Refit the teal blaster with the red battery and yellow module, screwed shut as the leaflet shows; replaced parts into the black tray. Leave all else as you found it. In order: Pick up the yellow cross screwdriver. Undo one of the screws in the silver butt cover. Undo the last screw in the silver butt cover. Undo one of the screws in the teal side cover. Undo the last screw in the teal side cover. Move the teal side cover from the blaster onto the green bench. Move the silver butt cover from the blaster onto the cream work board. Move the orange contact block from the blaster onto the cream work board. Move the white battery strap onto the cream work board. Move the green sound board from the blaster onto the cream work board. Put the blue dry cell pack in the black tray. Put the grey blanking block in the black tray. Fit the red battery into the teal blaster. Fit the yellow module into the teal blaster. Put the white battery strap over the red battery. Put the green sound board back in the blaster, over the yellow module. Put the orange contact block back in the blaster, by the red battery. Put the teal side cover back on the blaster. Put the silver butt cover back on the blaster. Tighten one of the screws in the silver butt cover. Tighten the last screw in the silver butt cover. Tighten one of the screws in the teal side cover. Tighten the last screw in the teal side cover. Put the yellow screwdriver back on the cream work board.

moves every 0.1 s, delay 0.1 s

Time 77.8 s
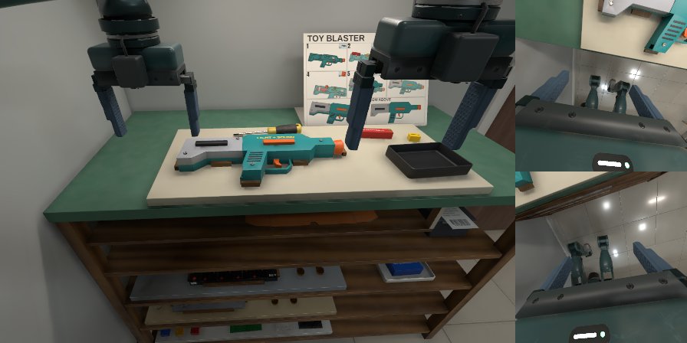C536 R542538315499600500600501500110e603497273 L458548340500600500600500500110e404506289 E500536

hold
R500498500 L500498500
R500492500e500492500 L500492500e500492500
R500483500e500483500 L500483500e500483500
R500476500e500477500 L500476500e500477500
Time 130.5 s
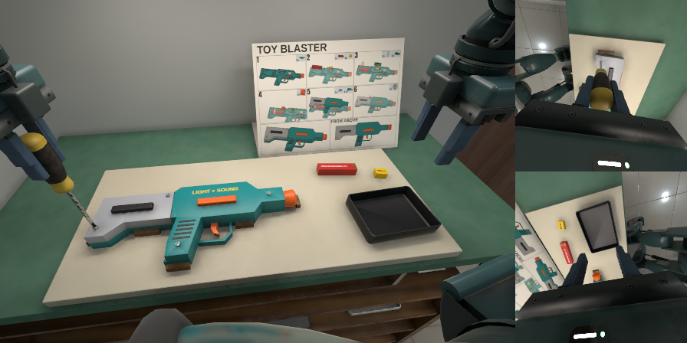C543 R568563328500600500512500401052e621537284 L422563316500600499502501600029e381513254 E481543

L499494499
L500489500
L501487500500501501500
L502488501500507501500
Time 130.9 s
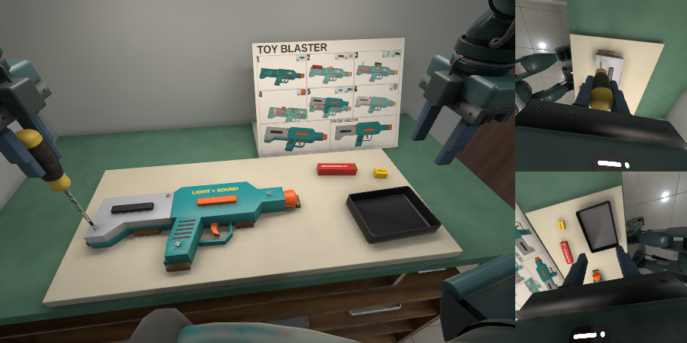C543 R568563328500600500512500401052e621537284 L422560316500600499502501600029e381511253 E481543

L503489503501515500500
L506492505501529500500e504498505
L509494506500541500500e506499508
L511495507500551500500e507502511
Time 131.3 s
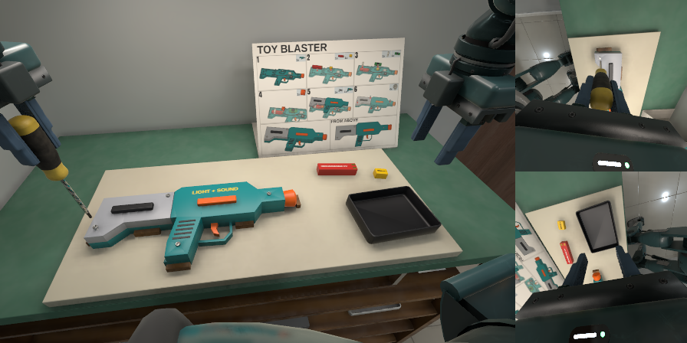C543 R568563328500600500512500401052e621537284 L423556317500600500525500597029e382511254 E481543

L512497507500555500500e506506512
L512499507500557500500e507506513
L512499507500556500500e507505512
L512499507500557500500e508505513
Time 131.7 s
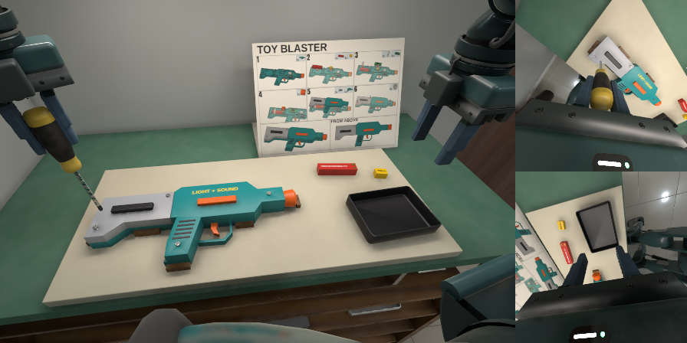C543 R568563328500600500512500401052e621537284 L428555320500600500586500552029e385512259 E481543

L512499508500557500500e508506513
L512500508500557500500e509505513
L512500507500557500500e508505511
L512500507500557500500e509506512
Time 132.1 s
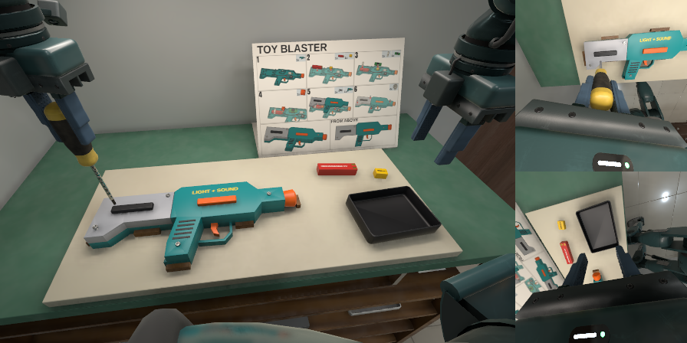C543 R568563328500600500512500401052e621537284 L433555323500600499596500471029e388515264 E481543

L512500507500557500500e509506512
L513500508500558500500e509506511
L512500508500557500500e510505511
L512501507500558500500e510505511
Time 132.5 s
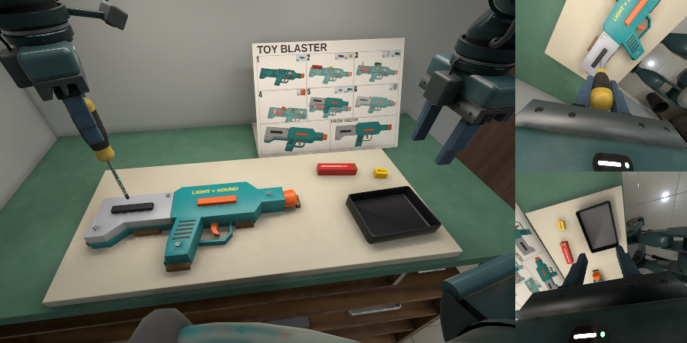C543 R568563328500600500512500401052e621537284 L439555327500600499533500406029e393518271 E481543

L512501507500557500500e510505510
L513500507500557500500e511501509
L512501508500557500500e510497506
L512502508501557500500e510498507
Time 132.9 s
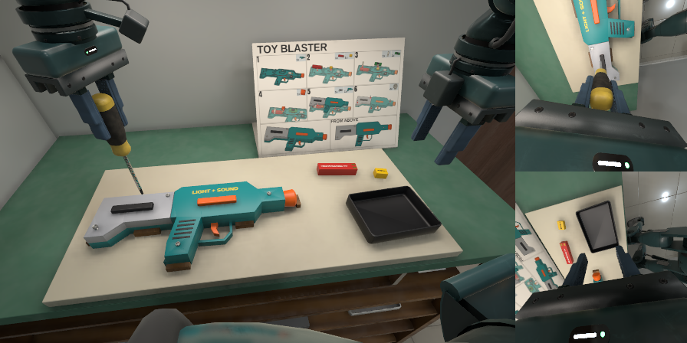C543 R568563328500600500512500401052e621537284 L444555330499600499452499412029e398518274 E481543

L512503507500557500500e510502508
L512504507500554500500e510504508
L510505506500547500500e508505507
L507507504500535500500e505506505
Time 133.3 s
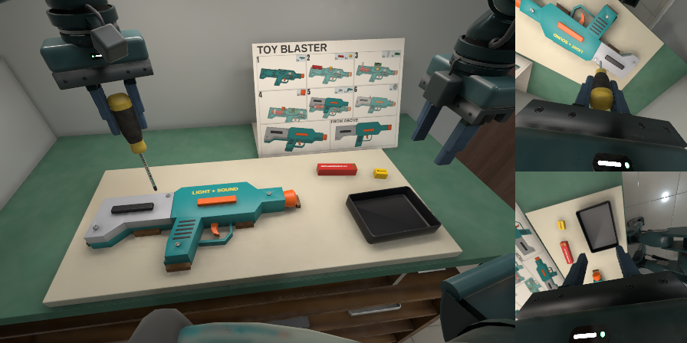C543 R568563328500600500512500401052e621537284 L449556333499600500404499473029e402520278 E481543

L504507503500523500500
L502506502500511500500
L501504500
hold
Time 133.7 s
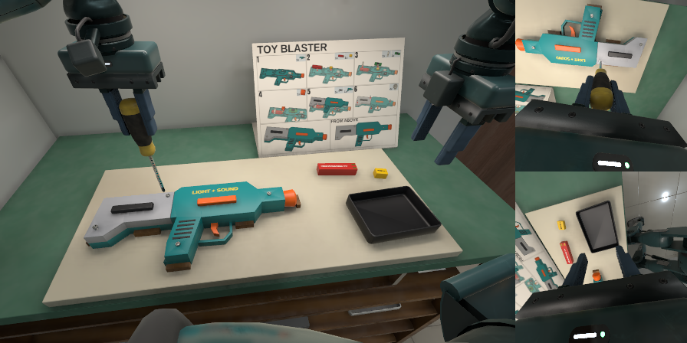C543 R568563328500600500512500401052e621537284 L451559334499600500400499501029e403521279 E481543

L500500500500500500500
hold
L500500500
hold
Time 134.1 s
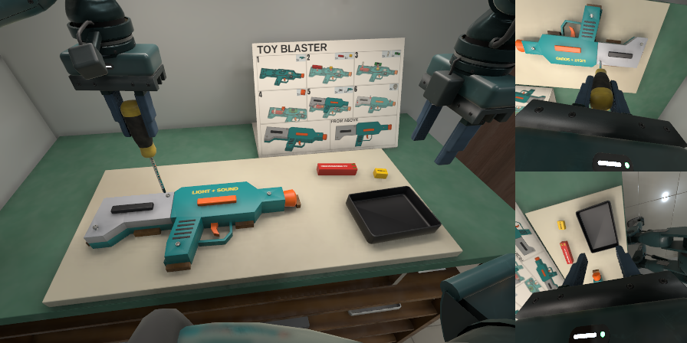C543 R568563328500600500512500401052e621537284 L451560334499600500400499502029e403522279 E481543

hold
hold
L500502502
L500504504
L500506505
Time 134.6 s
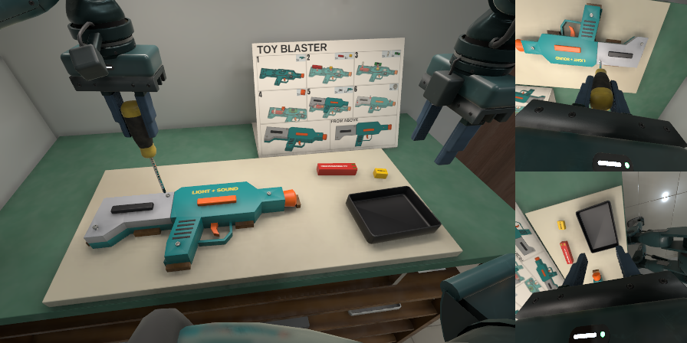C543 R568563328500600500512500401052e621537284 L451560335499600500400499502029e403522279 E481543

L500506504
L500508502
L500509501500498500500
L500507500500489500500
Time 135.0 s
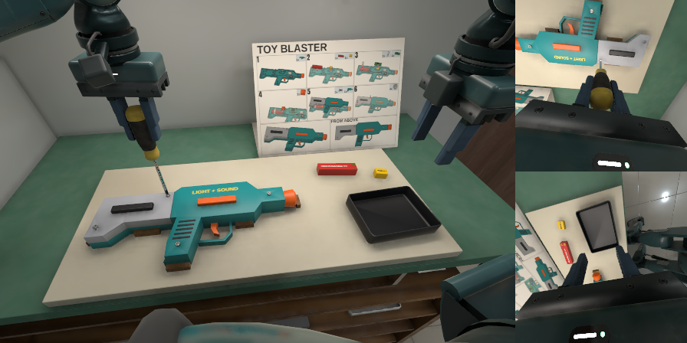C543 R568563328500600500512500401052e621537284 L451564336499600500400499501029e403524280 E481543

L500503500500478500500
L500503500500472500500
L500503501500471500500e500497499
L500503501500471500500
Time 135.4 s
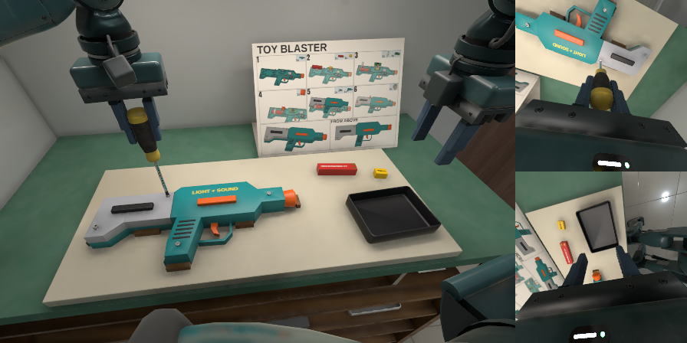C543 R568563328500600500512500401052e621537285 L451564336499600500404499471029e403524280 E481543

L500503501500471500500
L500503500500471500500
L500503500500470500500
L500503500500471500500e499496498
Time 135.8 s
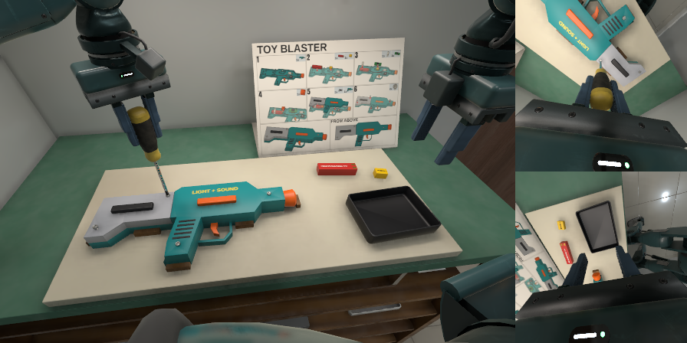C543 R568563328500600500512500401052e621537285 L451563336500600499424499435029e403523280 E481543

L500503501500471500500
L500503501500471500500
L500503501500471500500
L500503500500471500500
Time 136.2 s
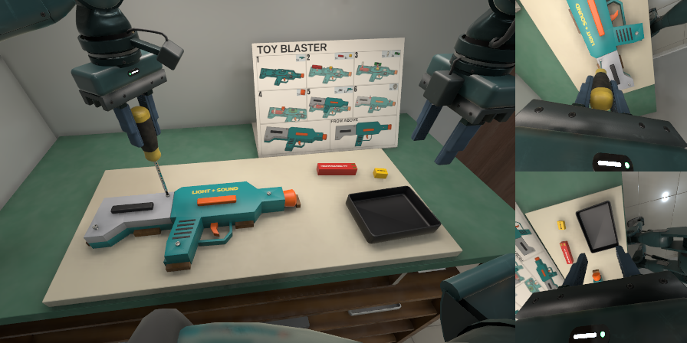C543 R568563328500600500512500401052e621537285 L451563336500600499458499409029e403521279 E481543

L499503500500471500500
L499503500500471500500e498498498
L499503501500469500500
L500503501500461500500e500495498
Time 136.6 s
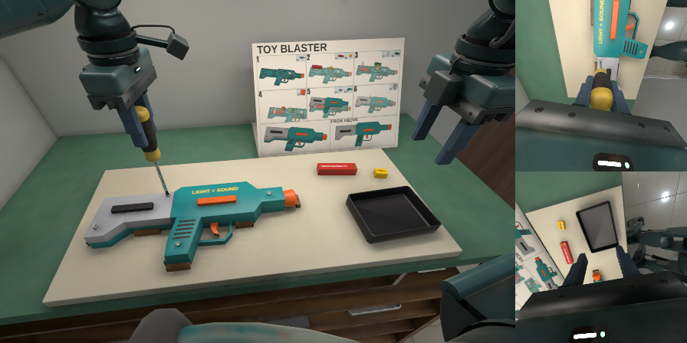C543 R568563328500600500512500401052e621537285 L451564336501600499504499400029e403520279 E481543

L500503501500451500500
L500503500500446500500
L499503500500446500500e499495498
L499503500500446500500
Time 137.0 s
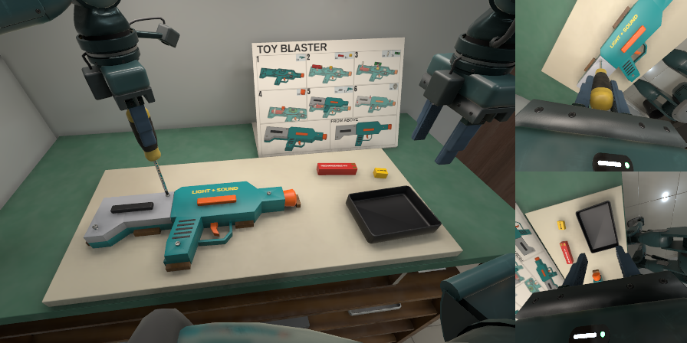C543 R568562328500600500512500401052e621537285 L451563336501600500570499429029e403518278 E481543

L499503500500445500500e500493498
L499503500500446500500
L499503500500446500500
L499503500499445500500e501493498
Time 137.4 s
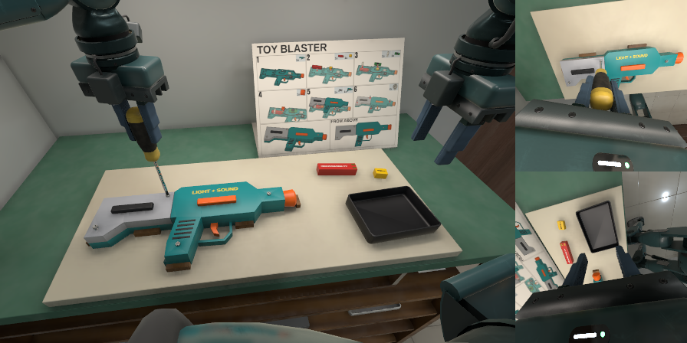C543 R568563328500600500512500401052e621537285 L451564336501600501600499498029e403516277 E481543

L499503500499445500500
L500503500500446500500
L500503500500446500500e502492497
L500503500500445500500
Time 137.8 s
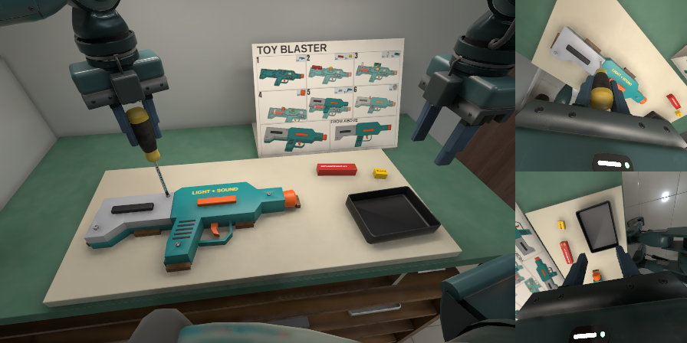C543 R568563328500600500512500401052e621537285 L451564336501600501571499570029e404512276 E481543

L500503500500446500500
L500503500500445499500e503491498
L500503500500449499500
L500503500500468500500
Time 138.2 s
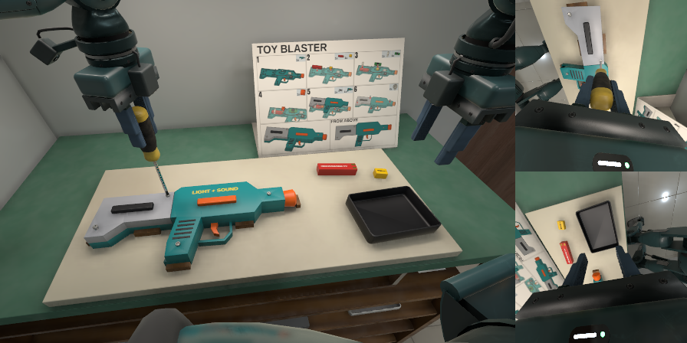C543 R568563328500600500512500401052e621537285 L451564336500600501503499600029e405509275 E481543

L500503500500487500500
hold
hold
L501500500
L501497500500504500500
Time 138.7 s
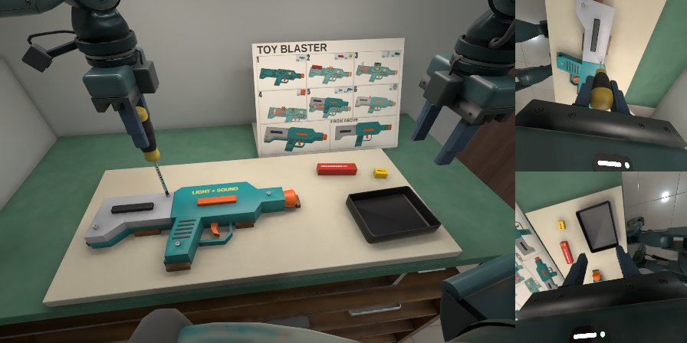C543 R568563328500600500512500401052e621537285 L451564336500600501492499600029e405508275 E481543

L500496500500524500500
L500497500500546500500e498505502
L500500501500557500500
L500500501500559500500
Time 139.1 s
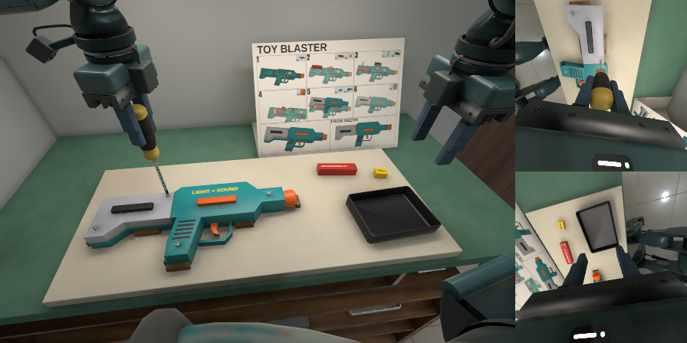C543 R568563328500600500512500401052e621537284 L451563336500600501525499597029e405509275 E481543

L500500500500560500500e498509503
L499500500500560501500
L500500500500560501500
L500500500500560500500e499507502
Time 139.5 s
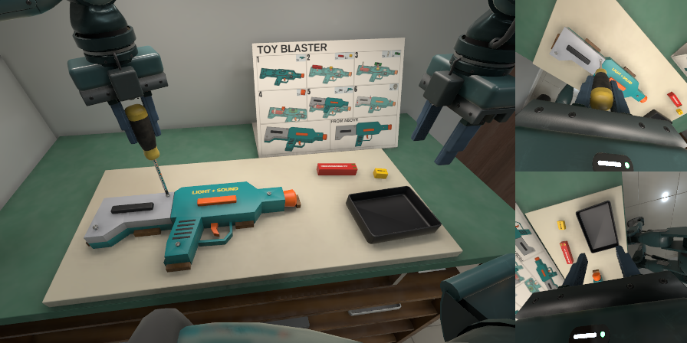C543 R568563328500600500512500401052e621537284 L451563336501600500590499543029e404513276 E481543

L500500500500560500500
L500500500500560500500
L501500500500560500500e500505502
L501500501501560500500
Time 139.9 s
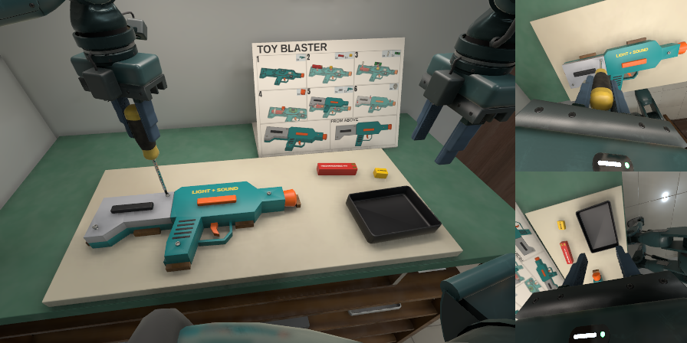C543 R568563328500600500512500401052e621537285 L451562336501600499586499448029e403517278 E481543

L500500500501560500500
L500500499500560501500
L500500500500560501500e501505502
L501500500500560500500
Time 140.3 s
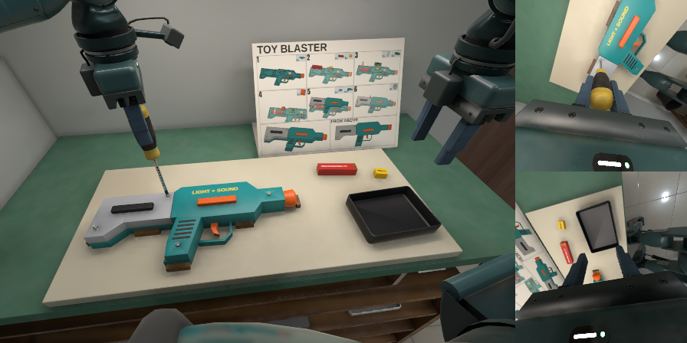C543 R568563328500600500512500401052e621537284 L451563336501600499526499404029e403520279 E481543

L501500500500560500500e500502500
L500500500500561500500
L500499500500560500500
L500500499500559500500
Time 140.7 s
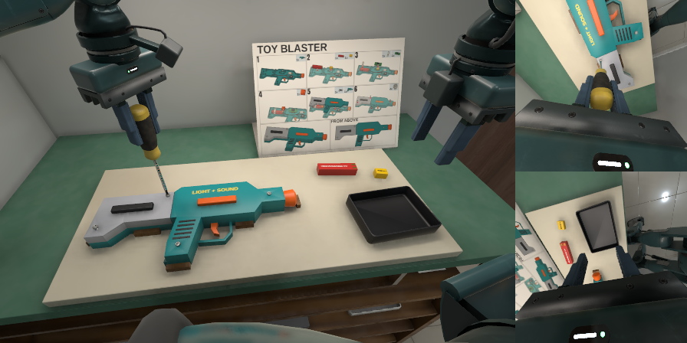C543 R568563328500600500512500401052e621537284 L451563336500600499442499418029e404521279 E481543

L500500500501560500500e499502500
L500501500501556500500
L500503500500536500500
L500506499500511500500
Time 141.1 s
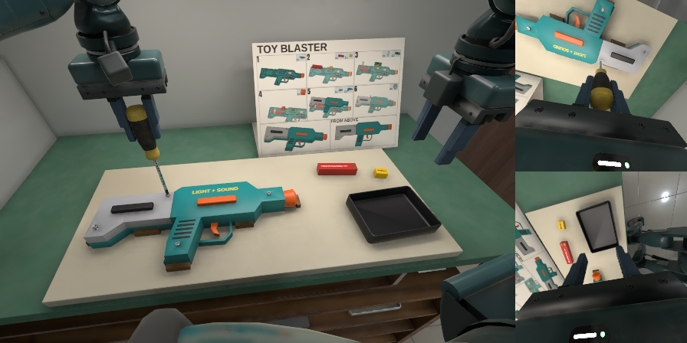C543 R568563328500600500512500401052e621537285 L451563336500600500400500496029e403524280 E481543

L500505500500483500500
L500504500500462500500
L500504501499447499500e500497499
L500504501500441499500e500495499
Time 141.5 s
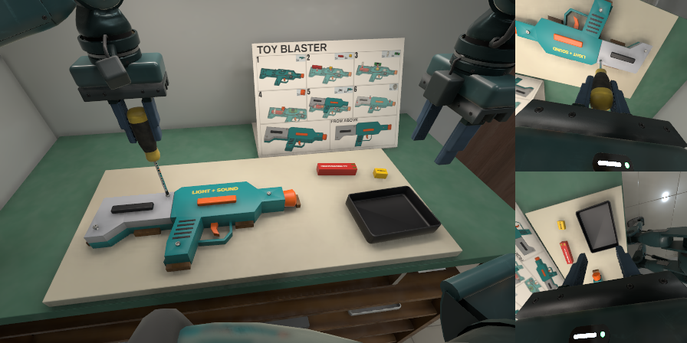C543 R568563328500600500512500401052e621537285 L451563336499600500406499466029e403523280 E481543

L500504501500439500500e500496499
L500504501500438500500e500496499
L500504501500437500500e499496498
L500504501500437499500e499497499
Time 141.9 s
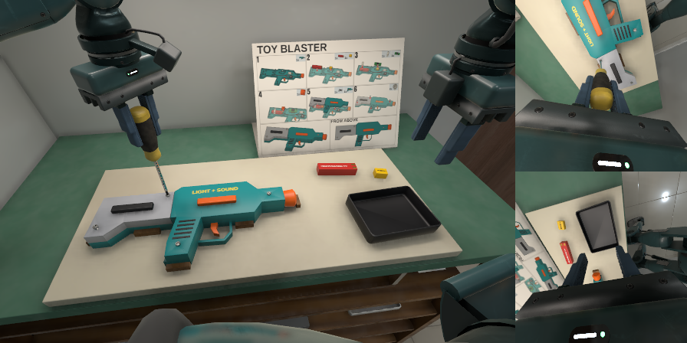C543 R568563328500600500512500401052e621537285 L451563336500600499466499406029e403521279 E481543

L500503501500437499500e499495498
L500503500500437499500
L500503500500437499500
L500503501500438499500e499495498
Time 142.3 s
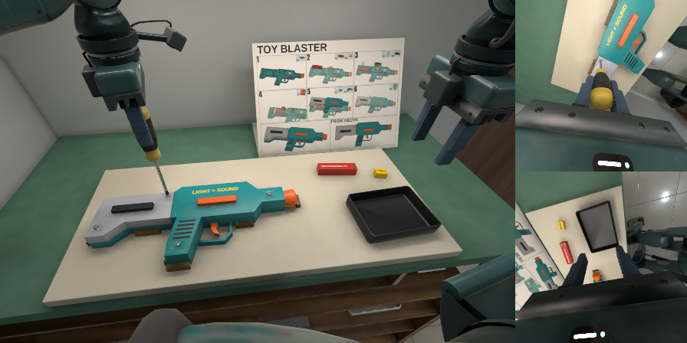C543 R568563328500600500512500401052e621537285 L451563336501600500552500415029e403519278 E481543

L500503501499437499500
L500503500499437499500
L500503500500438500500e500492497
L500503500500438500500
